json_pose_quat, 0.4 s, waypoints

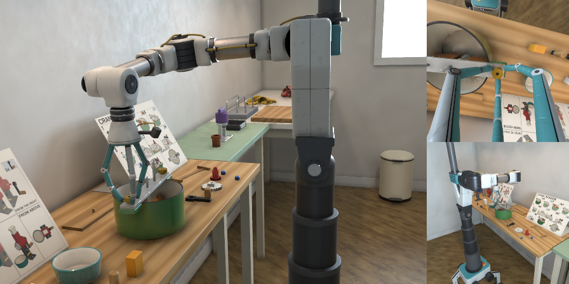R 462 136 135, 0 0 -100, 41 91 0, 32, tips 0 -22 199, 19 11 200, -20 11 199. Base. Camera -14 1135 542, 24 -94 -24, -97 -23 -4
{"arm": {"position": [0.462, 0.136, 0.135], "rotation": [0.001, -0.210, -0.978, -0.002], "gripper": 0.032, "thumb": [0.000, -0.022, 0.199], "index": [0.019, 0.011, 0.200], "middle": [-0.020, 0.011, 0.199]}, "base": [0.000, 0.000, 0.000]}

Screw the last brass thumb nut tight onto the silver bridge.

{"arm": {"position": [0.463, 0.135, 0.135], "rotation": [-0.002, -0.219, -0.976, 0.001], "gripper": 0.025, "thumb": [0.000, -0.018, 0.199], "index": [0.015, 0.008, 0.200], "middle": [-0.016, 0.009, 0.199]}}
